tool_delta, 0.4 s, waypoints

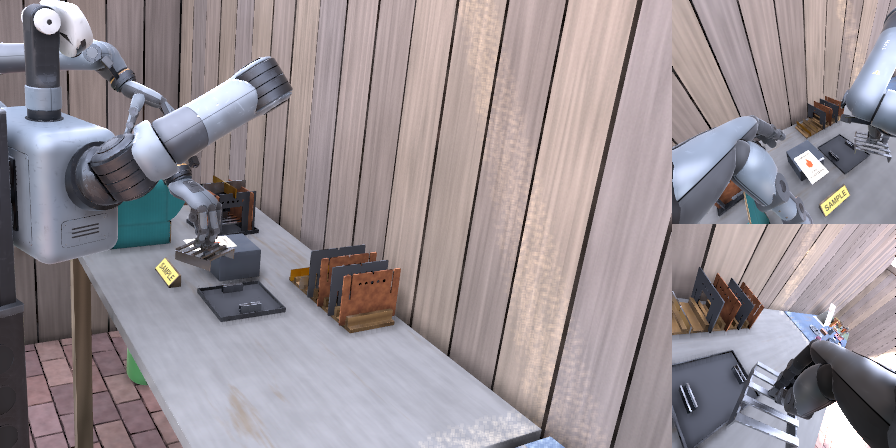R -231 582 1486, 9 99 -9, 81 -12 -58, 0, tips 16 41 122, 24 54 125, 6 58 124, -13 50 121. L -413 420 1758, 18 89 -43, -95 4 -31, 96, tips 17 13 122, 29 -106 123, 6 -107 125, -18 -107 121. Camera 751, 3 33 94, 100 -10 0

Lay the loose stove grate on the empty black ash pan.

R541514517499506450500t508533481i498476488m500488494r499501500 L500500500
